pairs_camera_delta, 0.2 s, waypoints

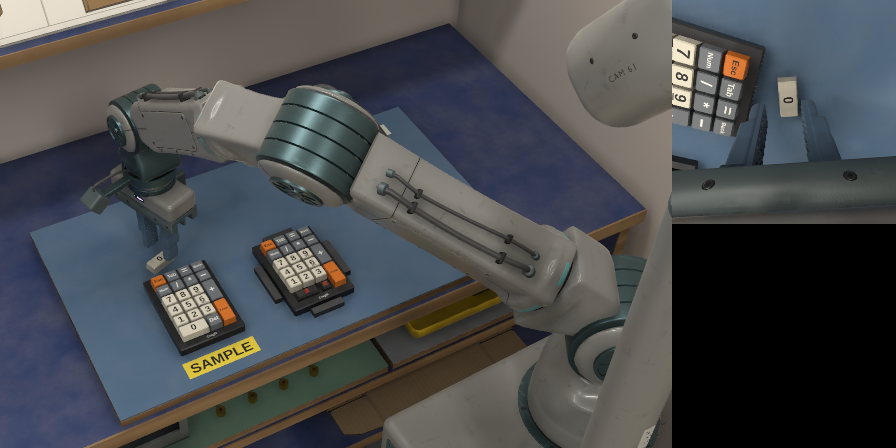R -241 27 1423, -3 69 72, -78 -47 42, 28. Camera 1104, 3 -70 -72

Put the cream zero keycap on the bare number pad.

position x=-3 y=+0 z=+1 rotation rx=+0.1 ry=+0.3 rz=+0.7
